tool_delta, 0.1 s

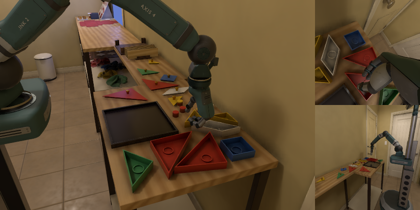R 113 404 647, -31 80 51, 43 60 -68, 17, tips 15 16 124, 21 47 121, 4 48 120. Base. Camera 532, 0 48 88, 100 1 0

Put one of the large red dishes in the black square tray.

R491560487504508521501t499500500i500500500m500500500 B500500500
